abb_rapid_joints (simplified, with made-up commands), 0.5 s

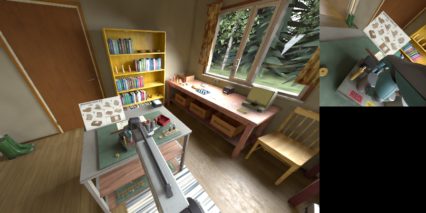R joints 12 93 69 12 -58 -20, 694 -92 129, 1 0 -100, 100 8 1, 31, tips 15 22 121, 26 66 123, 6 69 122, -8 29 64, -17 31 57. Torso joints 589. Base. Camera 20 114 798, 67 -54 -51, -63 -78 0
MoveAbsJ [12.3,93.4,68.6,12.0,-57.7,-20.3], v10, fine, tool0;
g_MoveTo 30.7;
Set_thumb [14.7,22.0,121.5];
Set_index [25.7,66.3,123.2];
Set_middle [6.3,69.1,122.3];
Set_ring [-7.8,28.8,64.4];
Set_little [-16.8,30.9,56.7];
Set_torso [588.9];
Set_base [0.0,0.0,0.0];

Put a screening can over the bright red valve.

MoveAbsJ [12.3,94.1,67.8,11.9,-58.8,-20.2], v10, fine, tool0;
g_MoveTo 16.1;
Set_thumb [20.5,62.6,103.6];
Set_index [21.0,43.3,116.1];
Set_middle [5.3,47.9,113.4];
Set_ring [-8.7,29.4,63.5];
Set_little [-16.5,31.0,57.3];
Set_torso [587.8];
Set_base [0.1,0.1,0.0];
